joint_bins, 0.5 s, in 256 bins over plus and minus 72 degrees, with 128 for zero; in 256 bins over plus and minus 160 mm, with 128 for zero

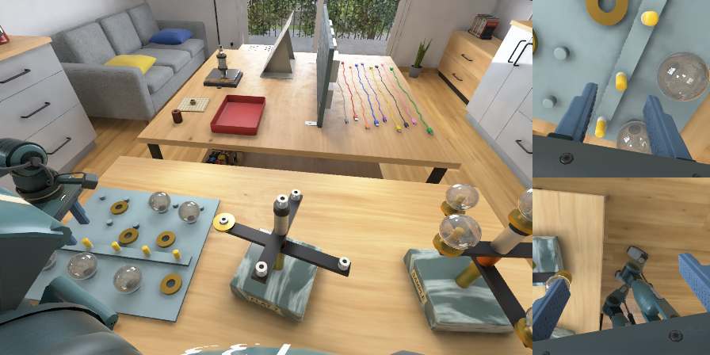R joints 151 85 -123 109 -76 116 -103, 330 -441 371, -1 -1 -100, -78 -62 1, 110. L joints 83 111 -108 101 -92 66 -71, 218 592 88, 0 -1 -100, -87 -49 1, 48. Torso joints 441. Base. Head 28 42. Camera 103 39 575, 66 35 -67, 47 -88 0

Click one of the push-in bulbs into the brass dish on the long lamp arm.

128 128 128 128 128 128 128 255 127 121 115 122 128 113 129 68 127 128 128 128 128 128
